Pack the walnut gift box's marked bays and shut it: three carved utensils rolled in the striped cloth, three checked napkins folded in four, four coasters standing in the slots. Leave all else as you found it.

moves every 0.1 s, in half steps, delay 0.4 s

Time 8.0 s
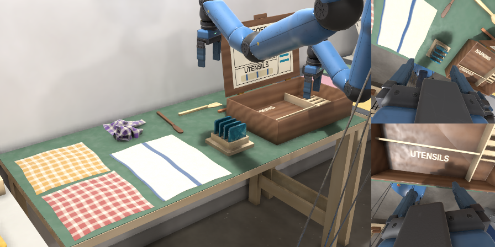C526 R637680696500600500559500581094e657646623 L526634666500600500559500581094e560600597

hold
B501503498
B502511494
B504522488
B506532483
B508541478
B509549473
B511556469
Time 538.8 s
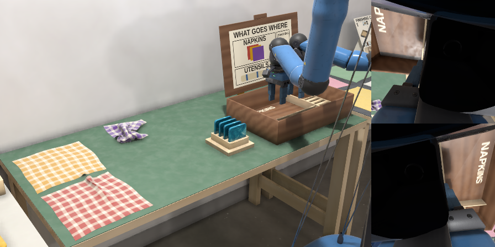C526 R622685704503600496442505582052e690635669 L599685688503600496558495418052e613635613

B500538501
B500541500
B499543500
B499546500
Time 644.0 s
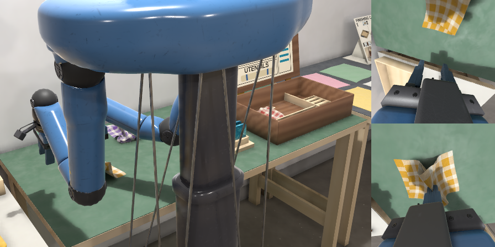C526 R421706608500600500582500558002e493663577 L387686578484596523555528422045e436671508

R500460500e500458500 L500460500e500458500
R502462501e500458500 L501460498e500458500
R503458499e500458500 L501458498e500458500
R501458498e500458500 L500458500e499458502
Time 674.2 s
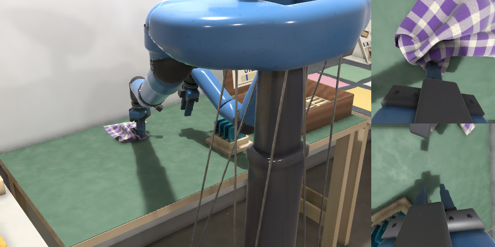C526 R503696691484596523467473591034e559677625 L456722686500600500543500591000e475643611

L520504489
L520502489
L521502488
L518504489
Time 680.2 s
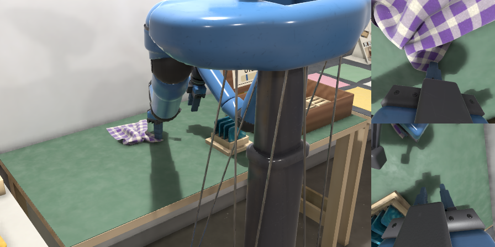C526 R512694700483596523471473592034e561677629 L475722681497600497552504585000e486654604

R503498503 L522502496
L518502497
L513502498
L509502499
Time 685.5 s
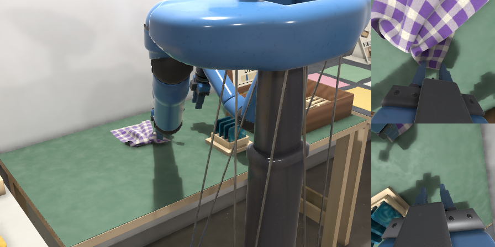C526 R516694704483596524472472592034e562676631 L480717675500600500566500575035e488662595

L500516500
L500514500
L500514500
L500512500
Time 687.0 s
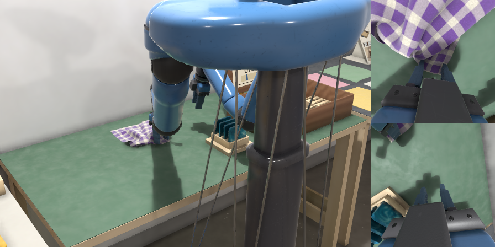C526 R516694704483596524472472592034e562676631 L478722674500600500566500575044e487663595

L499504497499500497494
L497504497
L497504497500500500495
hold
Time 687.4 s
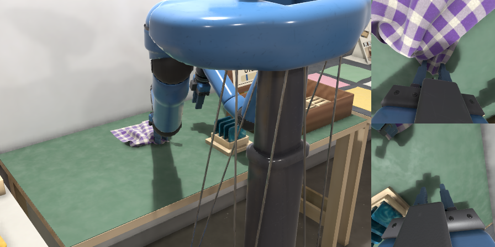C526 R516694704483596524472472592034e562676631 L478722674499600500566500575032e487663594

L499504497500500500496
L499504496
L497504495500500500494
hold
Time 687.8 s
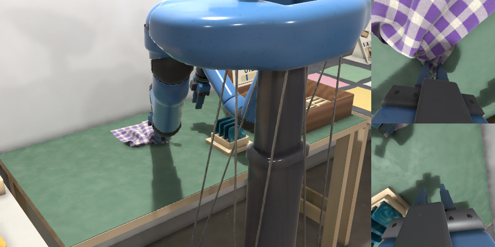C526 R516694704483596524472472592034e562676631 L477722673500600500566500575021e487663594

L497504495500500500496
L497504495
L497506497498500499497
hold
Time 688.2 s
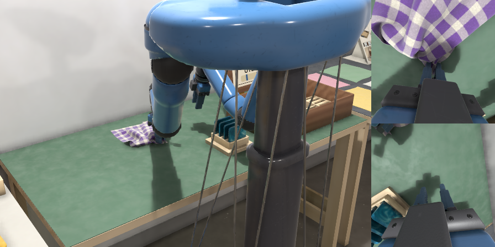C526 R516694704483596524472472592034e562676631 L477722673500600500567500575012e487664594

hold
hold
L499506497500500500497
L499506497500500500504
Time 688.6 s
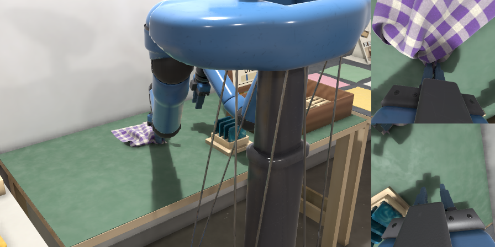C526 R516694704483596524472472592034e562676631 L476722672500600500567500575009e487664593

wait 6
L499500496
L498494493502504501500
L497482491501508503504
L497468489501510503504
L496458484503512503500
L494454479505516504500
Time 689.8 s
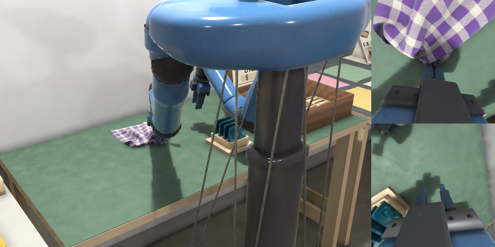C526 R516694704483596524472472592034e562676631 L476721672500600500567500574007e487664593

L491456476506520506500
L487460473506522508500
R498500499500502500500 L484462470505522510500
R497500497 L483464467505524512500
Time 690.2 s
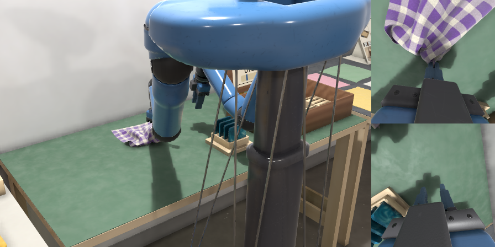C526 R516694704483596524472472592034e562676631 L476715670498600502572500569003e487667590

R494498494499504502500 L481466467507526513500
R492498491499508504500 L480468464507524511500
R488500490497510503500 L480468464507524511500
R487500488497510501500 L481468465507526513504
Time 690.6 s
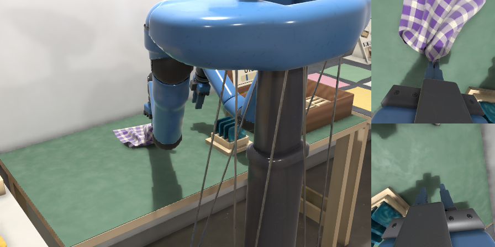C526 R515694704483596524473472592034e562676631 L473706664493599508582501557003e487671583

R487500488499510502500 L481468465507526513500
R487500488499510504500 L481468465505524510500
R486498490499510504500 L480472464505524512500
R486498490499510504500 L480478462504526514500
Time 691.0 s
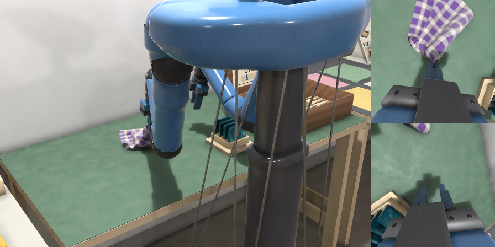C526 R514694703483596524478473594034e562676630 L469698656487598516592505540003e488675576

R485500487499510504500 L480482462502526513500
R485500487499510504500 L479486460502526515500
R486498490497512503500 L479490458502526515500
R486498490497512501500 L478492457500526515500
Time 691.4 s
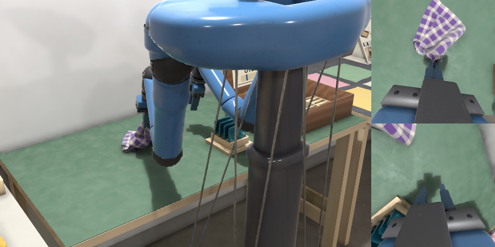C526 R511694700483595524486473595034e561676629 L464691648482596524597512522003e488678568

R486500490499510502500 L477492459499526516500
R487500488499510504500 L479492460501526517500
R487500488499510504500 L479492460502526515500
R487498488499510504500 L479492460502526515500
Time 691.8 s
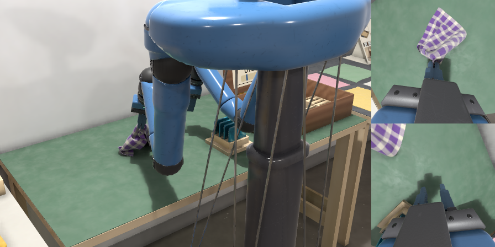C526 R507694698482595524495474597034e560677628 L460688640478593530597523502003e488681560

R488500490499510502500 L482492463500524515500
R490500493497508501500 L485494468500520513500
R494500494497504501500 L488496477500514508500
R497500497499502502500 L493496487501508504500
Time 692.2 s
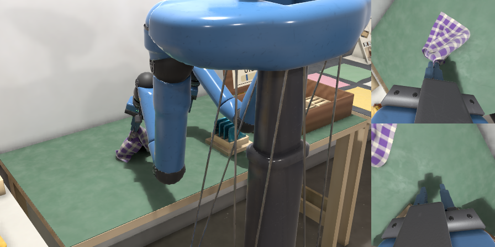C526 R504694695482595525503475597034e559677627 L454686631473590535592534483003e490683550

R498500499 L497498495499504502500
L499500497499502502500
L500500500
hold
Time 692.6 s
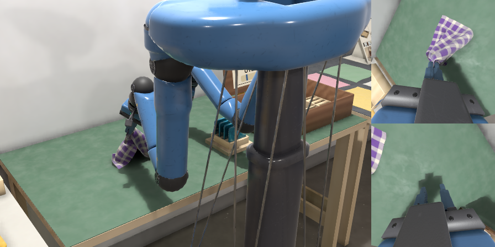C526 R502694693482595525509476597034e558677626 L451685624471587540585542469003e492684543

hold
R495500496500498500500
R490500493501494498500 L500500500
R478502489499488496500 L498502499
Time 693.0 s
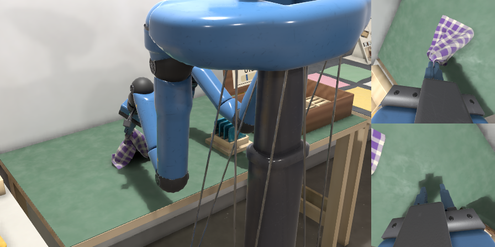C526 R502694693482595525510476597034e558677626 L451685623471587541584543468003e492684542

R467504484498484493500 L498504499498502499500
R458506479499478491500 L498506499498504499500
R455506478499476491500 L496506501497504501500
R453506477499474491500 L496506501
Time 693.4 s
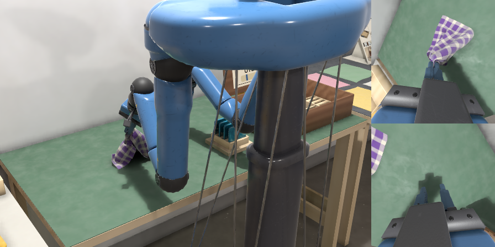C526 R500694692482595525507476597034e558677626 L451685623471587541584543468003e492684542

R451506475499474491500 L498504499498502499500
R451504475499474491500 L498506499498502499500
R453506475497474491500 L496506499497504501500
R453508475497474491500 L496506499
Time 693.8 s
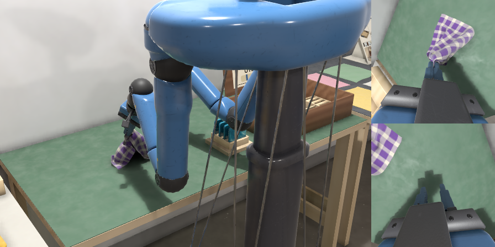C526 R491695688485597520489478597034e553675627 L450686623472587540583543465003e492684542

R453508475499474491500 L498506499498502499500
R457512476496474492500 L497506501498502499500
R461514477495474494504 L497504501497504501500
R463518478495474494500 L498504499
